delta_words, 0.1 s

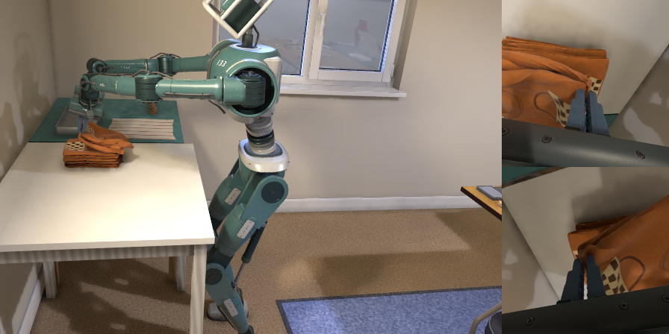R -622 592 1784, -23 95 -21, 94 27 20, 6. L -583 594 1645, -31 93 22, -95 -27 -19, 4. Base. Camera 1526, 3 39 92, 100 -8 0

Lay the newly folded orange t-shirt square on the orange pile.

R left 2 down 2 near 1 cw 1 tipleft 1 close 1 L left 5 down 2 near 1 cw 1 tipleft 1 close 4 B500500500
